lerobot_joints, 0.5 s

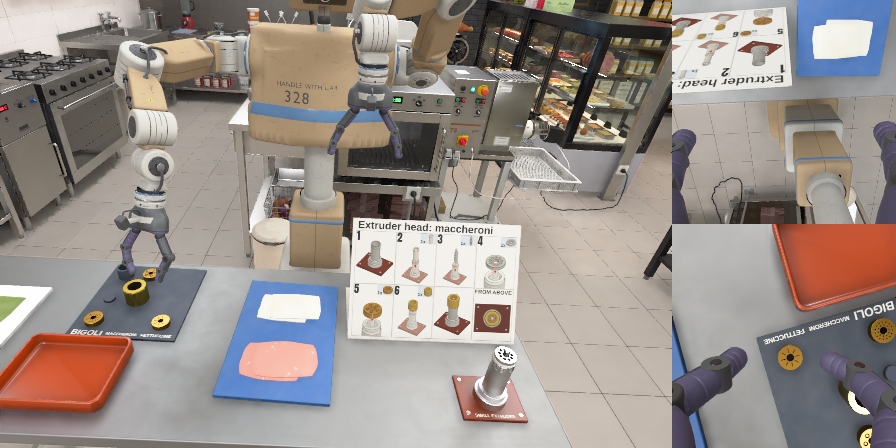R joints 95 28 -121 68 -55 -3 -119, 556 -346 193, 32 -11 -94, -31 -95 0, 53, tips 0 -35 146, 0 34 146. L joints 136 4 -118 87 -69 46 -100, 393 115 436, 0 0 -100, 0 -100 0, 126, tips 0 75 146, 0 -74 147. Torso joints 686. Base. Camera 1235 50 766, -85 1 -53, -2 100 6
{"right_j1.pos": 95.1, "right_j2.pos": 28.4, "right_j3.pos": -120.9, "right_j4.pos": 68.2, "right_j5.pos": -54.8, "right_j6.pos": -3.2, "right_j7.pos": -119.2, "right_grip.pos": 42, "right_thumb_x.pos": 0.0, "right_thumb_y.pos": -35.3, "right_thumb_z.pos": 145.9, "right_index_x.pos": 0.0, "right_index_y.pos": 34.2, "right_index_z.pos": 146.4, "left_j1.pos": 135.5, "left_j2.pos": 4.3, "left_j3.pos": -118.0, "left_j4.pos": 86.8, "left_j5.pos": -69.5, "left_j6.pos": 46.4, "left_j7.pos": -100.4, "left_grip.pos": 100, "left_thumb_x.pos": 0.0, "left_thumb_y.pos": 74.6, "left_thumb_z.pos": 146.0, "left_index_x.pos": 0.0, "left_index_y.pos": -74.1, "left_index_z.pos": 146.5, "t1.pos": 686.5, "forward.pos": 0.0, "left.pos": 0.0, "turn_left.pos": 0.0}

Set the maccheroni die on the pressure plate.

{"right_j1.pos": 95.3, "right_j2.pos": 34.5, "right_j3.pos": -120.7, "right_j4.pos": 78.0, "right_j5.pos": -54.8, "right_j6.pos": -8.4, "right_j7.pos": -115.7, "right_grip.pos": 44, "right_thumb_x.pos": 0.0, "right_thumb_y.pos": -35.9, "right_thumb_z.pos": 145.9, "right_index_x.pos": 0.0, "right_index_y.pos": 36.2, "right_index_z.pos": 146.4, "left_j1.pos": 135.6, "left_j2.pos": 4.4, "left_j3.pos": -117.9, "left_j4.pos": 86.9, "left_j5.pos": -69.5, "left_j6.pos": 46.3, "left_j7.pos": -100.4, "left_grip.pos": 100, "left_thumb_x.pos": 0.0, "left_thumb_y.pos": 74.6, "left_thumb_z.pos": 146.0, "left_index_x.pos": 0.0, "left_index_y.pos": -74.1, "left_index_z.pos": 146.5, "t1.pos": 686.5, "forward.pos": -0.1, "left.pos": -0.2, "turn_left.pos": 0.0}
